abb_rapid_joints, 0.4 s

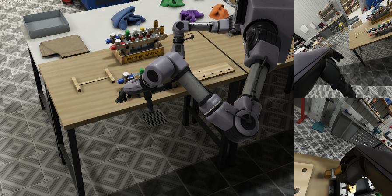R joints -5 41 98 77 -89 -88, 340 -386 111, 1 0 -100, -6 100 0, 27, tips 16 24 125, 22 66 126, 5 67 126, -11 40 66, -27 38 60. L joints 23 63 119 80 -86 -3, 480 400 458, 0 0 -100, -82 57 0, 96, tips 15 12 123, 26 -105 124, 5 -106 125, -16 -106 122, -40 -102 103. Torso joints 704. Base. Camera 334 1490 1335, 8 -79 -61, -99 -10 -1
T_ROB_R: MoveAbsJ [-5.4,40.7,98.1,77.3,-89.3,-88.4], vmax, fine, tool0;
T_ROB_R: g_MoveTo 27.4;
T_ROB_R: Set_thumb [16.0,24.1,124.6];
T_ROB_R: Set_index [22.2,66.1,125.8];
T_ROB_R: Set_middle [5.0,66.8,125.8];
T_ROB_R: Set_ring [-11.3,40.2,65.8];
T_ROB_R: Set_little [-27.1,37.8,59.5];
T_ROB_L: MoveAbsJ [23.0,62.6,118.9,80.0,-86.3,-3.4], vmax, fine, tool0;
T_ROB_L: g_MoveTo 96.0;
T_ROB_L: Set_thumb [15.0,12.0,123.1];
T_ROB_L: Set_index [25.9,-105.4,124.4];
T_ROB_L: Set_middle [5.0,-106.2,125.3];
T_ROB_L: Set_ring [-16.1,-106.3,121.7];
T_ROB_L: Set_little [-39.7,-102.0,103.2];
Set_torso [703.5];
Set_base [0.0,0.0,0.0];

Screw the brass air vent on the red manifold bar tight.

T_ROB_R: MoveAbsJ [-5.5,40.7,98.0,77.5,-88.9,-87.6], vmax, fine, tool0;
T_ROB_R: g_MoveTo 8.2;
T_ROB_R: Set_thumb [19.9,65.8,106.4];
T_ROB_R: Set_index [20.1,46.8,118.6];
T_ROB_R: Set_middle [5.0,49.5,117.4];
T_ROB_R: Set_ring [-11.4,40.3,60.9];
T_ROB_R: Set_little [-27.1,37.8,56.5];
T_ROB_L: MoveAbsJ [23.0,62.7,118.8,80.2,-86.2,-3.4], vmax, fine, tool0;
T_ROB_L: Set_thumb [15.0,11.9,123.1];
